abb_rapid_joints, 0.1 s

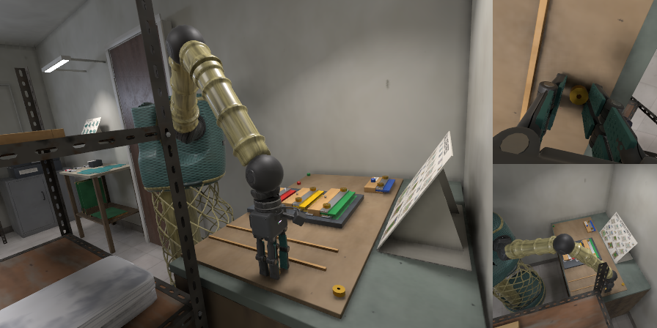R joints 145 48 -36 87 -15 -37 -16, 503 -864 36, 0 0 -100, -47 -88 0, 35. Torso joints 676. Camera 563 -1425 404, -17 97 -19, 98 15 -12
MoveAbsJ [145.3,48.0,-36.4,87.1,-15.4,-37.3,-16.4], vmax, fine, tool0;
g_MoveTo 34.7;
Set_torso [675.6];

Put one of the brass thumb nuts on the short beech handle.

MoveAbsJ [145.2,48.2,-36.3,86.9,-15.4,-37.4,-16.5], vmax, fine, tool0;
